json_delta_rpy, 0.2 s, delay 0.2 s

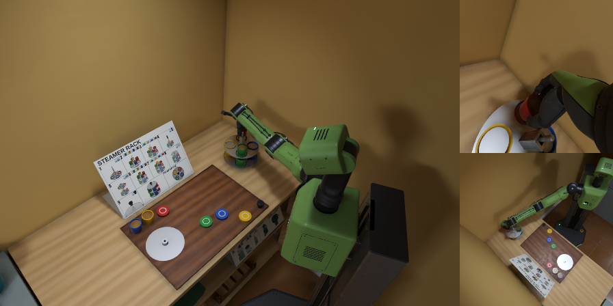R 477 -705 150, 0 0 -100, -10 -99 0, 45, tips 15 16 124, 24 75 125, 6 76 125, -10 43 56. Base. Camera 151 613 1259, 20 -70 -69, -95 -32 4

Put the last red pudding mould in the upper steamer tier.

{"arm": {"position": {"x": 0.3, "y": -0.4, "z": -9.0}, "rotation": {"roll": 0.0, "pitch": 0.0, "yaw": 0.6}, "grip": 0.32, "thumb": {"thumb_x": -0.3, "thumb_y": -2.6, "thumb_z": 1.1}, "index": {"index_x": -0.4, "index_y": 1.1, "index_z": 0.5}, "middle": {"middle_x": 0.5, "middle_y": 1.4, "middle_z": 0.5}}}
